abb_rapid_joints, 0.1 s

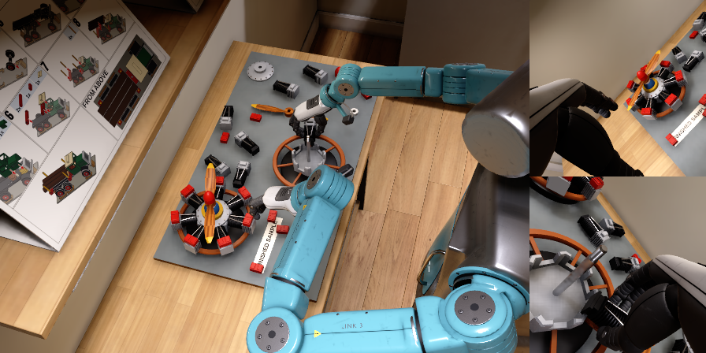R joints 40 38 -43 60 58 -42 -15, 564 -345 96, 0 -5 -100, 94 35 -2, 27, tips 15 25 124, 21 67 125, 4 68 125. L joints 73 27 -77 119 39 -98 82, 437 65 320, 0 0 -100, -100 0 0, 96, tips 15 12 123, 21 -106 124, 4 -106 125. Torso joints 472. Base. Camera 96 671 1427, 31 -50 -81, -90 -44 -7
T_ROB_R: MoveAbsJ [39.7,37.5,-42.7,60.1,58.2,-42.4,-15.3], vmax, fine, tool0;
T_ROB_R: g_MoveTo 26.8;
T_ROB_R: Set_thumb [14.8,25.3,124.0];
T_ROB_R: Set_index [20.6,66.7,125.1];
T_ROB_R: Set_middle [4.0,67.6,124.7];
T_ROB_L: MoveAbsJ [72.7,27.3,-77.2,119.4,39.4,-98.4,82.2], vmax, fine, tool0;
T_ROB_L: g_MoveTo 96.0;
T_ROB_L: Set_thumb [15.2,12.0,123.1];
T_ROB_L: Set_index [21.2,-105.7,124.2];
T_ROB_L: Set_middle [4.1,-106.2,125.3];
Set_torso [472.1];
Set_base [0.0,0.0,0.0];

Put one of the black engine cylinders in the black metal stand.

T_ROB_R: MoveAbsJ [39.4,37.0,-43.1,59.7,56.3,-41.5,-14.5], vmax, fine, tool0;
T_ROB_R: g_MoveTo 12.2;
T_ROB_R: Set_thumb [16.2,43.2,119.0];
T_ROB_R: Set_index [20.2,54.3,121.5];
T_ROB_R: Set_middle [4.2,62.4,123.0];
